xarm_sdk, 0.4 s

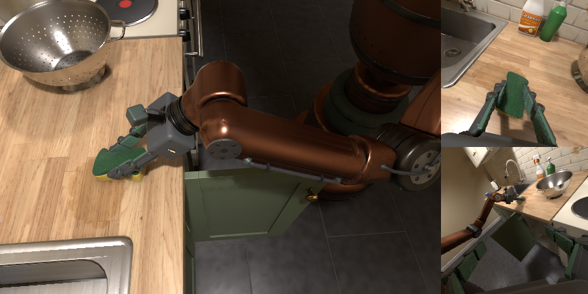R 459 -84 626, 38 82 -43, 83 -51 -23, 138. L 820 415 422, 77 5 -64, 6 -100 0, 43. Camera 633 678 924, -3 -49 -87, -100 7 -1
right.set_servo_cartesian([459.3, -84.1, 626.4, -151.8, -60.5, 33.3])
right.set_gripper_position(850)
left.set_servo_cartesian([819.7, 414.7, 422.5, -179.8, -50.3, 3.2])
left.set_gripper_position(264)

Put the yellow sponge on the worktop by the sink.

right.set_servo_cartesian([459.7, -84.0, 626.3, -151.8, -60.5, 33.3])
left.set_servo_cartesian([793.8, 378.0, 418.2, -180.1, -49.6, 3.2])
left.set_gripper_position(255)
